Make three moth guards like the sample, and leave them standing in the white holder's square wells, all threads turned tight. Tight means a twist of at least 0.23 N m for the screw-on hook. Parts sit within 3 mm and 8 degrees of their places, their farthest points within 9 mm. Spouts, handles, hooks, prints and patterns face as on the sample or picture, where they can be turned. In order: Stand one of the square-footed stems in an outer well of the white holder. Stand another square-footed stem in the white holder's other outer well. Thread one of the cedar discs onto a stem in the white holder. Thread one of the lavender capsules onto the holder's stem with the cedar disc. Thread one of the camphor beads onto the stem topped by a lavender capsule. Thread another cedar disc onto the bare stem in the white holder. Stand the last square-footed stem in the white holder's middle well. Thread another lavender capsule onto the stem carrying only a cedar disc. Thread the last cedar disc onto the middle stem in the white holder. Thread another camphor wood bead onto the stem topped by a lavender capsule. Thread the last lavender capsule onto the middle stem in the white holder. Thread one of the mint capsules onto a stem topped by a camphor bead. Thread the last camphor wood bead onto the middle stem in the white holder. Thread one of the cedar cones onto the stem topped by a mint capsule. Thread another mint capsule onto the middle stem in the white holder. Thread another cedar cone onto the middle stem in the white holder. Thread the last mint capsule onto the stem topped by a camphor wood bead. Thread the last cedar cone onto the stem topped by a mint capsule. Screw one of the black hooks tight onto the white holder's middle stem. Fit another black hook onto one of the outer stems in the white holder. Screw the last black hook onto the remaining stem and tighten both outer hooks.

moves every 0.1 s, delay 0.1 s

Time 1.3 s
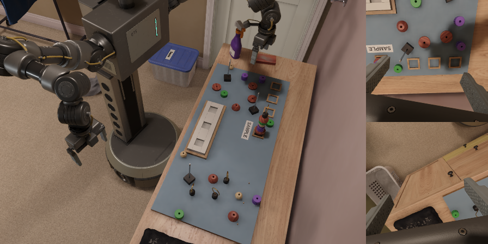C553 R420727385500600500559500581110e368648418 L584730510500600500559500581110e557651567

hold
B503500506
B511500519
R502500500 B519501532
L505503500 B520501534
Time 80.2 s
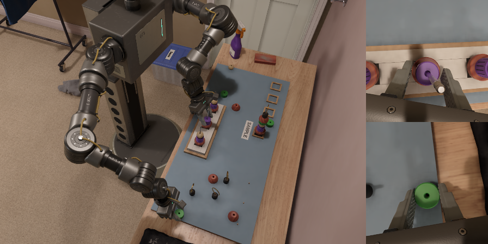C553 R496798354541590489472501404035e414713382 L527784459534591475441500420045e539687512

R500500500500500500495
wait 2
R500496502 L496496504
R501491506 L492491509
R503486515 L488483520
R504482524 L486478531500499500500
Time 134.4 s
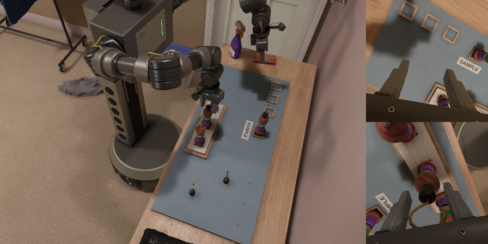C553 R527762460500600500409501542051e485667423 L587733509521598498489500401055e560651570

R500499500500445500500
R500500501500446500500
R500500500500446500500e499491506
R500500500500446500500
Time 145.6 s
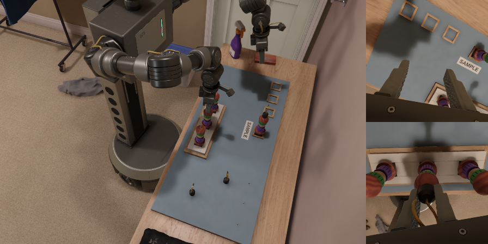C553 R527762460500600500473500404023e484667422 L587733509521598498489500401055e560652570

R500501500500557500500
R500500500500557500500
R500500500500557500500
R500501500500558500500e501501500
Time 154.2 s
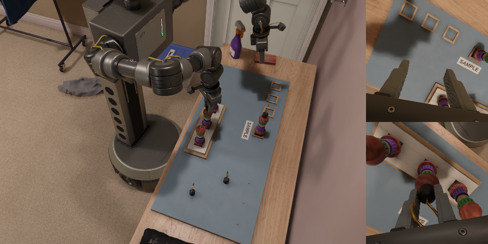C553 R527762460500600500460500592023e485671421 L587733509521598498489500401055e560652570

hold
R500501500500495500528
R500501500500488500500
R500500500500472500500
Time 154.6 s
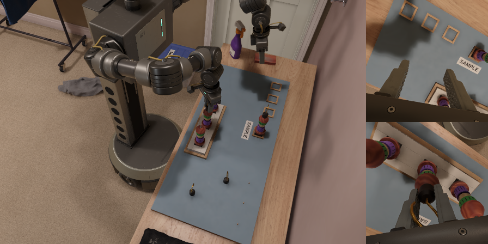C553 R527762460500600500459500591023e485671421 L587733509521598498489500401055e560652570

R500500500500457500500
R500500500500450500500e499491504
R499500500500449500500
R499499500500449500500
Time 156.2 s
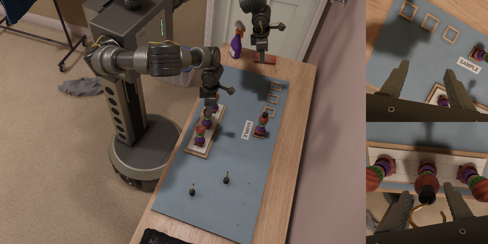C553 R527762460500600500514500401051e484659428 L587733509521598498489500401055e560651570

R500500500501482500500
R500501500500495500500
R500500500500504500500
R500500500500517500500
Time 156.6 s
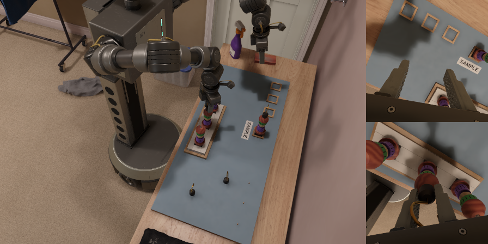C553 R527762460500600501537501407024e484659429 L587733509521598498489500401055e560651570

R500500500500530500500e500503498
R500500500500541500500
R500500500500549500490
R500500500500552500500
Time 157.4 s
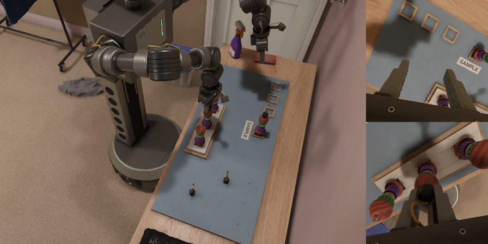C553 R527762460500600500424501435023e484664424 L587733509521598498489500401055e560652570

R500500500500524500500
R500500500500512500500
hold
hold
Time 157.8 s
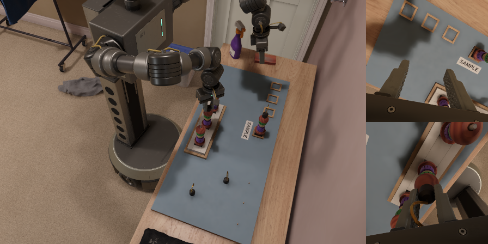C553 R527762460500600500408500461023e484666423 L587733509521598498489500401055e560652570

R500500500500511500500
R500500500500525500500e501501500
R500500500500540500500
R500500500499550500500
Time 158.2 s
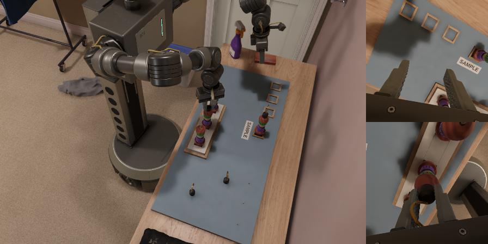C553 R527762460500600500401500484023e485666423 L587733509521598498489500401055e560651570

R500500500499555500500
R500500500500557500500e501507497
R500500500500558499500
R500500500500554499500
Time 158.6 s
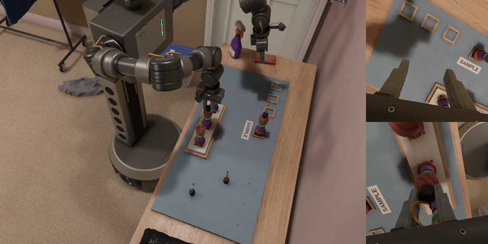C553 R527762460500600500420500560023e485670421 L587733509521598498489500401055e560652570

R500500500500541500500
R500500500500526500500
R500500500500513500500
hold
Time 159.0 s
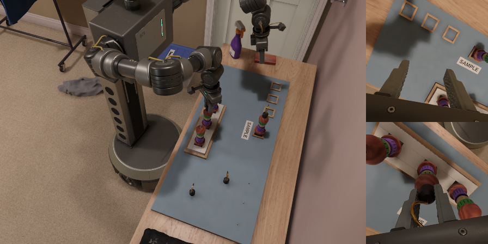C553 R527762460500600500458500591023e486672420 L587733509521598498489500401055e560651570

hold
R500500500500499500528
R500500500500497500500
hold
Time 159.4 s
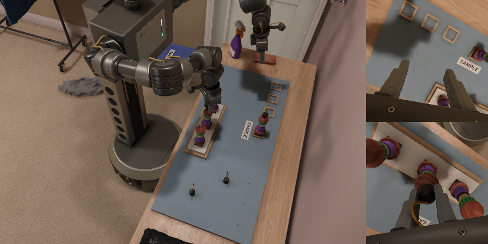C553 R527762460500600500459500591023e486672420 L587733509521598498489500401055e560651570

R500500500
hold
hold
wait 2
R500492500
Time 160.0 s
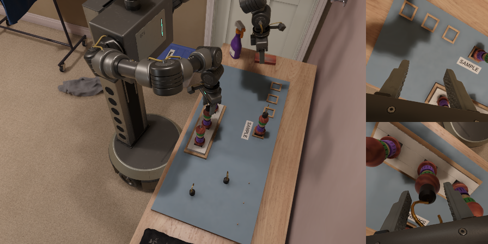C553 R527762460500600500457500590051e486672420 L587733509521598498489500401055e560651570

R499483499500499500500e494485502
R498468494500498500500e486470504
R496458488500497500500e478461503
R494460476500492500500e473467496
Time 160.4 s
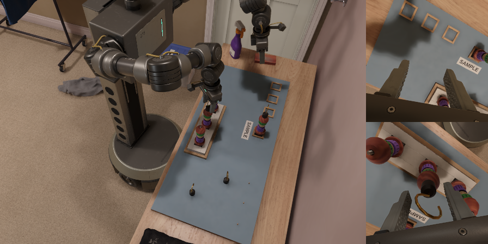C553 R527753459500600500456500590051e480661421 L587733509521598498489500401055e560651570

R494472465500487500500e473480489
R498493455500484500500
R502510450500482500483
R505523453500481500500
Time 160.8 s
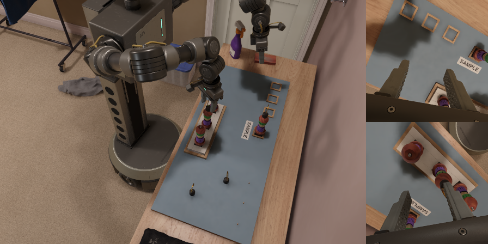C553 R525744443500600500439500579051e471658415 L587733509521598498489500401055e560652570

R508526458500480500500
R509528462499479500500
R510528464499480500500
R512529464499480500500
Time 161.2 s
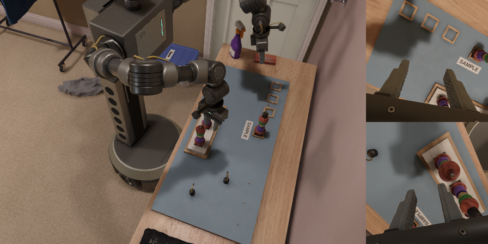C553 R528754428500600500421500562034e471664411 L587733509521598498489500401055e560652570

R514529463500480499500e509526493
R517530462500480499500e511534492
R518530461500480499500e515536496
R520529461499482500500e518533503
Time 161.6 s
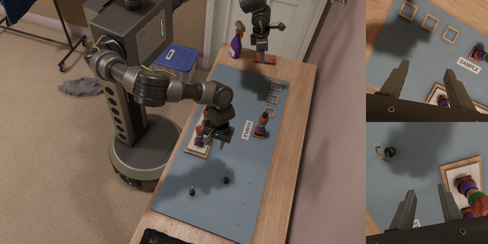C553 R534768410500600500406500533034e477678408 L587733509521598498489500401055e560652570

R521526461499484500500e523532510
R520520467499488500500e522529513
R517513475500492499500e521528514
R512507484
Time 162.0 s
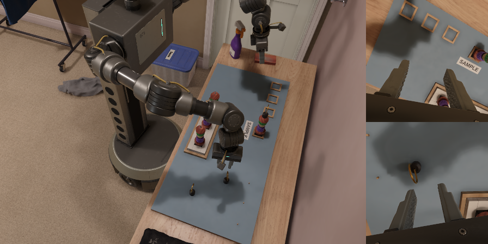C553 R542778394500600500401500513034e486691413 L587733509521598498489500401055e560651570

R507504492499499499500
R503502497
hold
R500499500500500500500
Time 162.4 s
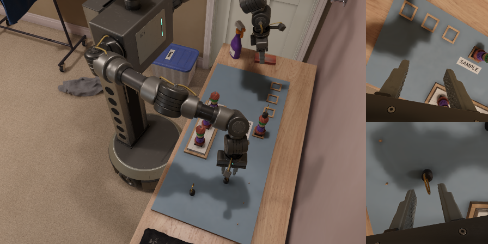C553 R545779391501600500401501511034e488694415 L587733509521598498489500401055e561651570

hold
hold
R500506501
R500513501
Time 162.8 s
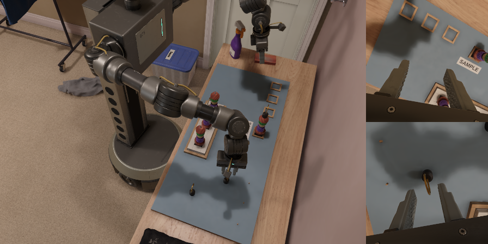C553 R545780391501600500401501511034e489694415 L587733509521598498489500401055e561651570

R500523500
R500529500
R500532500
R500531500e505529503
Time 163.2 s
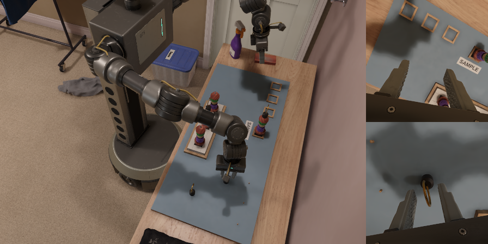C553 R545791391500600500401500511034e490702416 L587733509521598498489500401055e561651570

R500523500
R499516500
R500509500
R500505500500500500482
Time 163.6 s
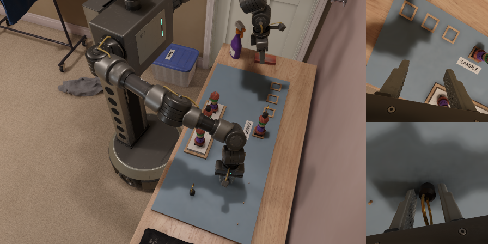C553 R545799391500600500401500511034e491710417 L587733509521598498489500401055e560652570

hold
R500501500
hold
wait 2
R500501500500500500490
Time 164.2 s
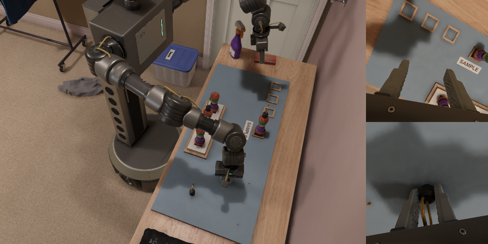C553 R545799391500600500401500511023e491710418 L587733509521598498489500401055e560652570

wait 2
R501495504
R503488511
R507479524500499500500
R508474537500496500500
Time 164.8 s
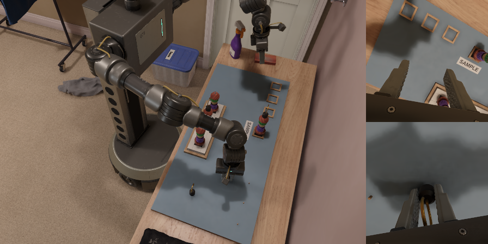C553 R546797394501600500401501511023e491708417 L587733509521598498489500401055e560652570

R508471546500489500500
R506470549500482500500
R503470550501477501500
R501471551501474501500
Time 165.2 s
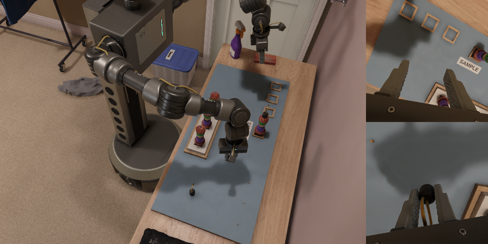C553 R549783416501600500401501487023e490695417 L587733509521598498489500401055e560652570

R498472551501471500500
R496472552500469500500e501470511
R494472551500469500500
R492473552501468501500
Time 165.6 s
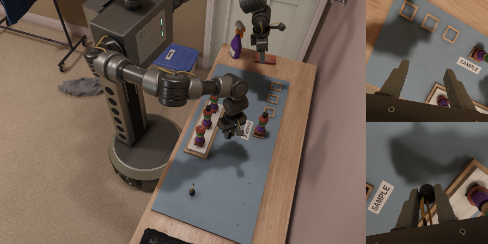C553 R548773435501600499413500451023e491686420 L587733509521598498489500401055e560652570

R491474552501467501500
R489477552500469500500
R487479552501471500500
R485480552501472501500
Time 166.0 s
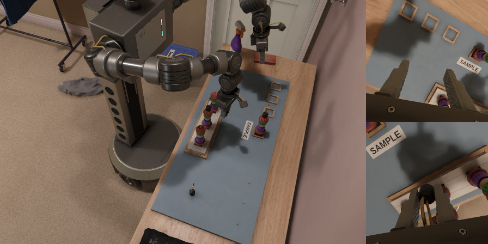C553 R543761459501600500448500414023e492673429 L587733509521598498489500401055e560652570

R484483551501474501500
R483486549500478500500e504483522
R485491541500485500500e504487519
R487495530500491500500
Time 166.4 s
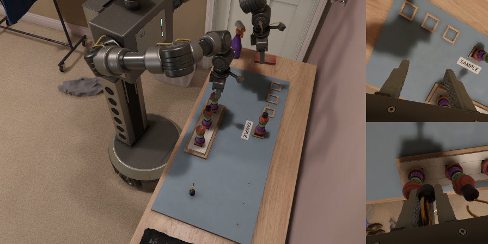C553 R537756478501600500476500403023e494668436 L587733509521598498489500401055e560652570

R492499518501496500500
R495501509
R498501503
hold
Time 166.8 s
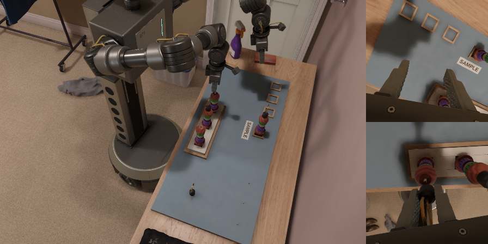C553 R534755484500600501481501402023e495666440 L587733509521598498489500401055e560651570

R500500501
hold
hold
hold
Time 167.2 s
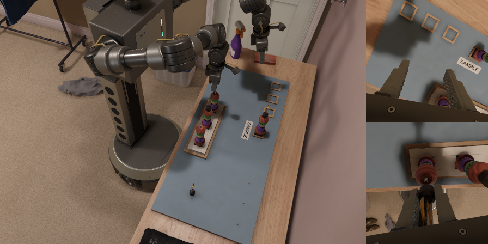C553 R534755485500600501481501402023e495666440 L587733509521598498489500401055e560651570

R503502499
R505505499
R505507499
R504507500
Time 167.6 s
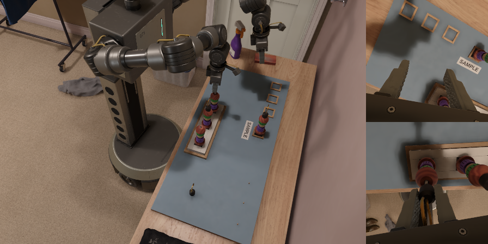C553 R535757484500600501481501402023e496667440 L587733509521598498489500401055e560651570

R502506500
R500505500
R500505500
R500506500
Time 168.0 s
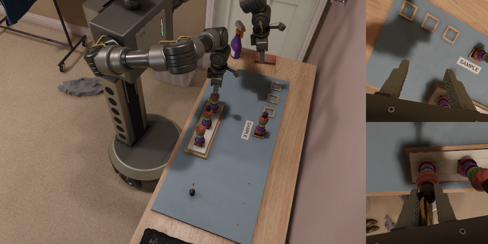C553 R536759484500600501481501402023e497669441 L587733509521598498489500401055e560651570

R500506500
R500505500
hold
hold
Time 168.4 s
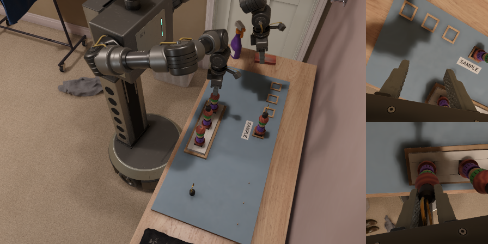C553 R536761484500600500481501402023e498671441 L587733509521598498489500401055e560651570

R499502500500508500500
R500502500500515500500
R500502500500519500500
R500502500500520500500
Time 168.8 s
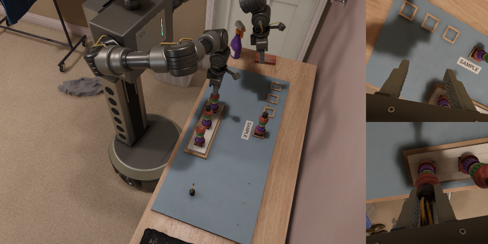C553 R536761484500600500468500405023e498671440 L587733509521598498489500401055e560651570

R500502500500519500500
R500502500500519500500
R500502500500520500500e499497501
R500502499500519500528e498492503
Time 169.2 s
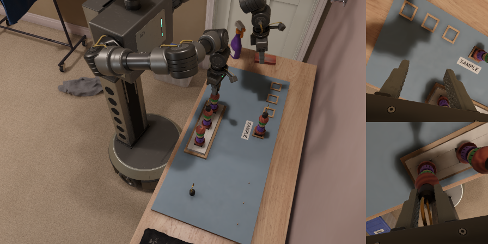C553 R536761484500600500440500420023e498672440 L587733509521598498489500401055e560652570

R500502500500512500500
hold
R500501500
hold
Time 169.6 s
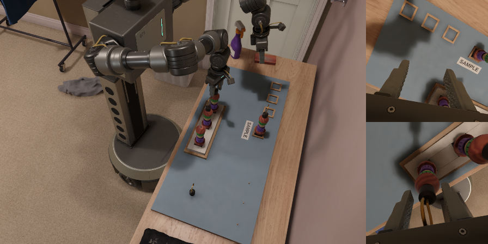C553 R536762484500600500432500427051e498671441 L587733509521598498489500401055e560651570

hold
hold
hold
hold
R500493499 L497498499
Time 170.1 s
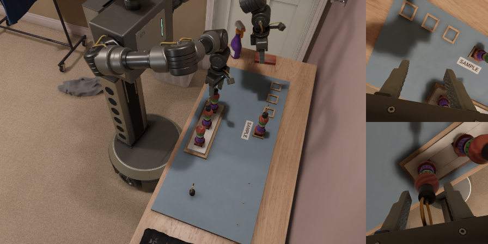C553 R536762484500600500432500427051e498671441 L587733509521598498489500401055e560651570

R499483498 L492495497
R498469495 L485494491500498500500
R496459491 L480495484500493500500e490493483
R495454482500496500500e476463495 L477498480500483502500e484490473
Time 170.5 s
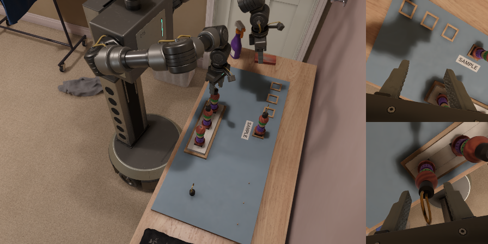C553 R536755484500600500432500427051e495667440 L584732508521598498490500401055e559650568

R493455472500492500500e469459492 L476501478500472503500e484495467
R490464461500488500500e467468484 L477504480500466503500e486499468
R488476454501485501500e469481476 L478505483499465503500e488501473
R487490449500482501500e472491471 L480506486499465503500e488500478
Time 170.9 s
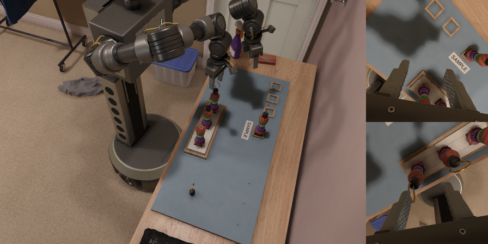C553 R532736470501600500442501418051e481650433 L574732499516599506531500405055e552648553

R487501449500481500500e474498471 L480506487498465503496e491502482
R487510451500481500500 L480506489498466503500e497506486
R487515454500482500483 L480506490498466502500e500507490
R488519456500481500500 L480506491497465502500e501506492
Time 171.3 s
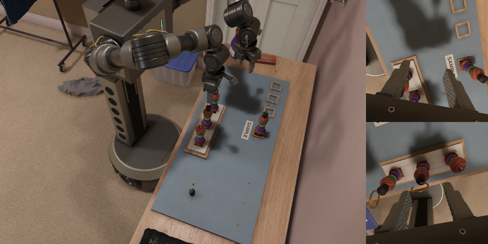C553 R527737449500600501466501406051e471651421 L565734493508599509573500431051e550650547

R489521458499481500500 L479506491497465502500e499502495
R490522460499481500500 L479505491497465502500e501504497
R490523462500481500500 L479505492497465501500e505507498
R490524462500481500500e489519478 L479505493497465500500e504506500
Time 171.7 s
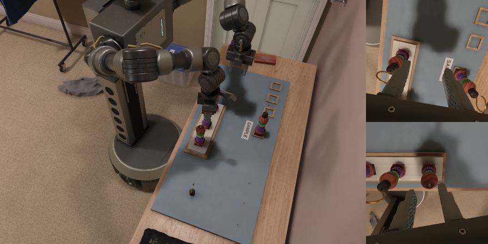C553 R522746432500600501493501400034e465656412 L556737489502600508597500476051e550652545

R490525462500481500500e489523477 L478505493497465500500e502502500
R489526461500481500500e489527476 L476505492497466500500e503504500
R489527460499481500500e489527477 L474505493497466500500e505507499
R489528459499481500500e490525481 L476505494497470500500
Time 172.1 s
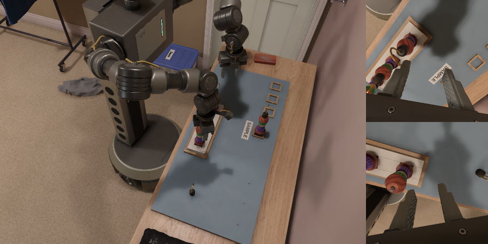C553 R519755418500600501517501401034e462664405 L548739487500600504598500519051e551653545

R489528459500481500500e489526482 L479504495497476499500
R489529458500481500500e488526483 L482503497498483499500
R488529456500482500500e487528483 L485502498499489500500
R488527456500484499500e490526486 L490502499500494500500
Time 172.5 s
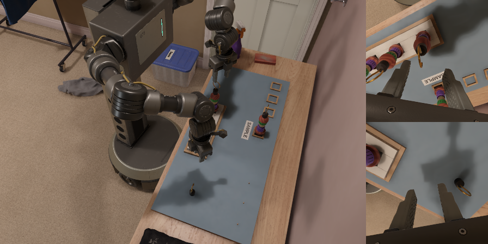C553 R514769398499600501546501411034e456678395 L538741484500600500584500554051e552656543

R489524458500487499500e490525488 L494502499
R492517466499491500500e493519492
R493511474499495500500
R496506484
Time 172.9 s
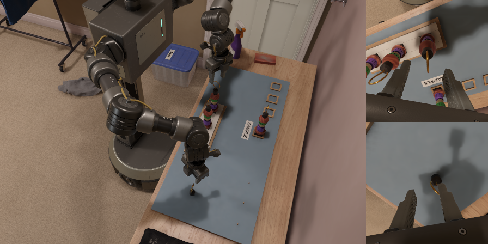C553 R509778381500600501560501420034e453686391 L536741484500600500582500557051e552656543

R498503491
R499501497
hold
hold
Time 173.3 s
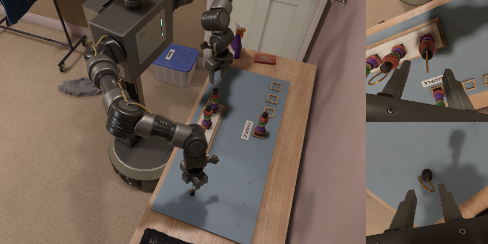C553 R508779378500600501561501421034e453687391 L536741484500600500582500557051e552656543

hold
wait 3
R501499501
hold
hold
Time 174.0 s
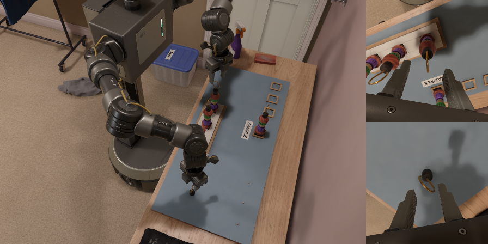C553 R509779378500600500561500421034e453687391 L536741484500600500582500557051e552656543

hold
R499506500 L500505501
R499513500 L500512501
R500523500e502520497 L500523500
R501529500 L500529500
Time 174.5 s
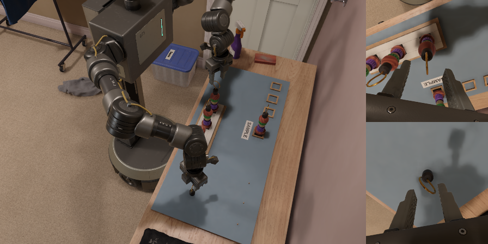C553 R508783378500600500561500421034e454691391 L536745484500600500582500557051e553659541

R500533500 L500532500
R500530500 L500530500
R500524500 L500524501
R500516501 L500516501
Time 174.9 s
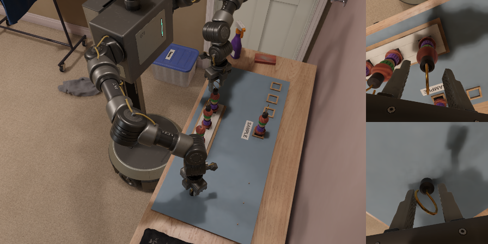C553 R509796378500600501561501421034e455699390 L536758484500600500582500557051e556668539

R500509501 L500509500
R499504500500500500482 L500504500500500500466
R499502500 L500502500
hold
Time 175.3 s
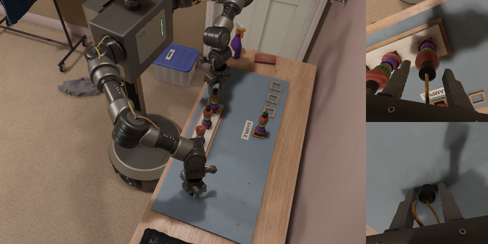C553 R509799378500600500561501421025e456701390 L536761484500600500582500557050e557670538

R500501501
hold
hold
R500501501500500500490
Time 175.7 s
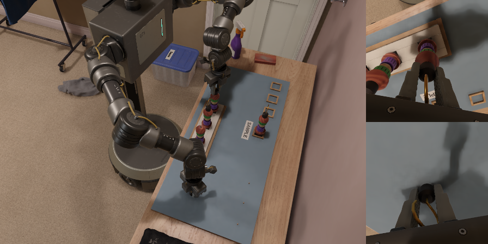C553 R508799378500600500561500421023e456701390 L536761484500600500582500557023e557670538

hold
L500500501500500500490
hold
L500500500
R500500501
R500495503
